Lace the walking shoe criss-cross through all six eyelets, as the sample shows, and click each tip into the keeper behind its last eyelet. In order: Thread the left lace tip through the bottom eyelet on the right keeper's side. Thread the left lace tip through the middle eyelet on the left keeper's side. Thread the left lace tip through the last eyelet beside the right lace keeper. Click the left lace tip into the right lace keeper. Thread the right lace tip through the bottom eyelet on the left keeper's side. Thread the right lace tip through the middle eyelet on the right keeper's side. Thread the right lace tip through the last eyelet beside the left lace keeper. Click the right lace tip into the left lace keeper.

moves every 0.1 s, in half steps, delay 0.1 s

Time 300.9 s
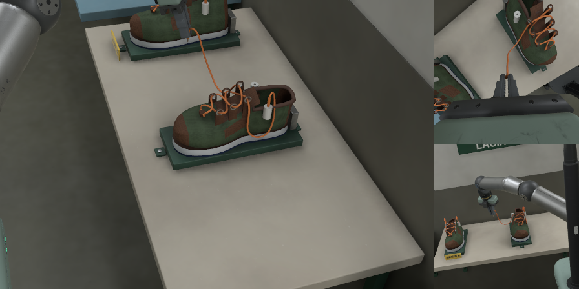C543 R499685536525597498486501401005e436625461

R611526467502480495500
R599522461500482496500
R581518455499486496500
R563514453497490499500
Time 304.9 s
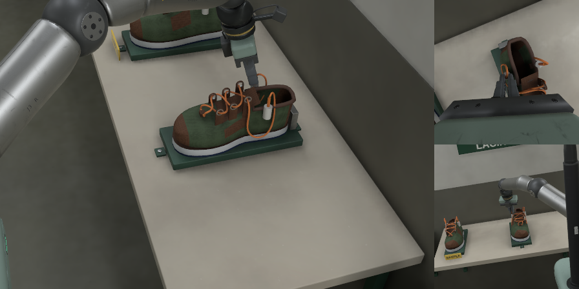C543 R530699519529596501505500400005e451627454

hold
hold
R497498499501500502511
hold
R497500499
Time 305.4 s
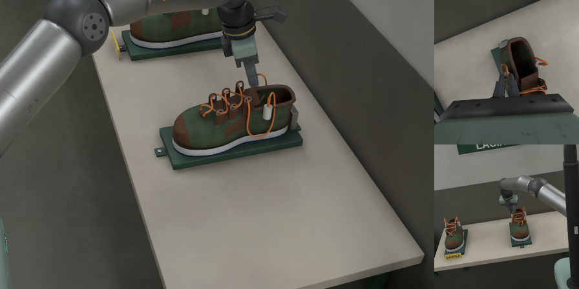C543 R529699519528596502505500400016e451627454

hold
hold
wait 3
R494482500
R487464499500500500540
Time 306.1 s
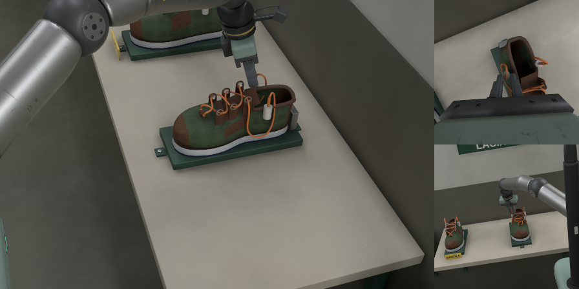C543 R529699519528596501505500400016e451626454

R478454491499498503540e477466496
R470456483498496505529
R456458469499490509500
R445458457498486511500
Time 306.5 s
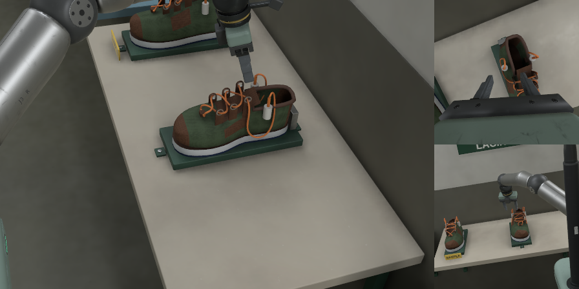C543 R523689517525597502507500400060e445615451

R437454447497486514500
R430454445496484518500
R429452441494482519500
R431454442494484519500
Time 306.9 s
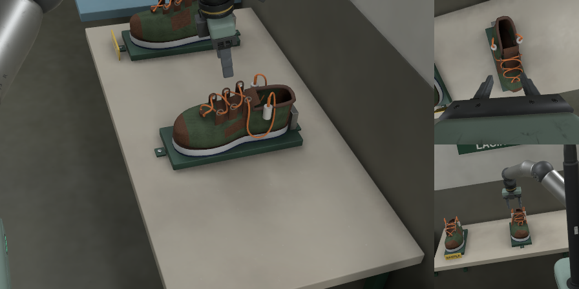C543 R509679505514599502519500402060e438597440

R436458449496486517500
R445464457497488514500
R460474468498490511500
R474482478498494507500
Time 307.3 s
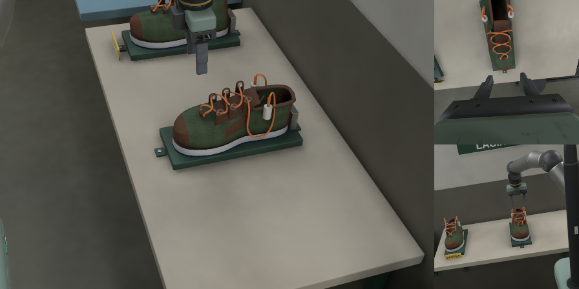C543 R496670494503600501530500405060e433588431

R488492490
hold
hold
R500500500
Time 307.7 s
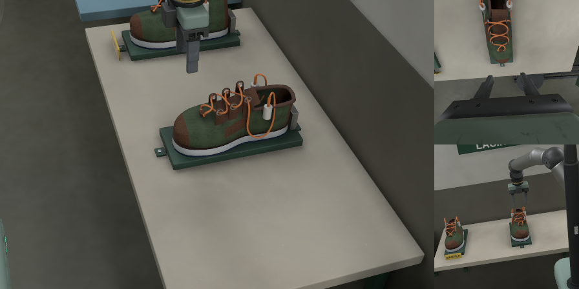C543 R493669492500600500531500405060e432586429

hold
hold
hold
hold
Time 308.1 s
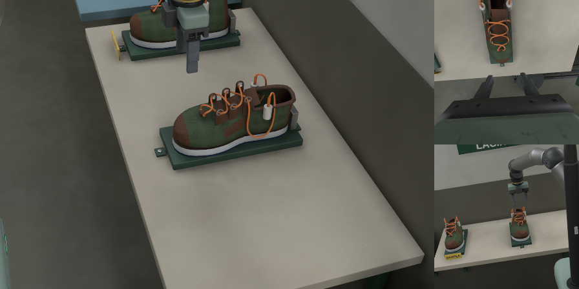C543 R493669492500600500531500405060e432586429

hold
hold
hold
hold
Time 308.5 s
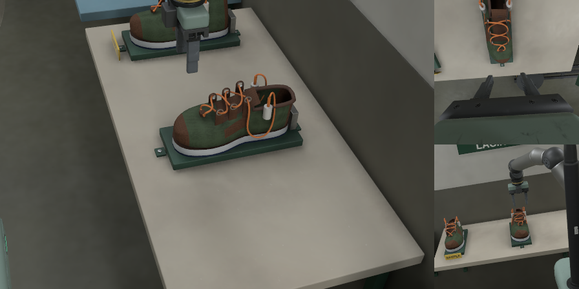C543 R493669492500600500531500405060e432586429

done
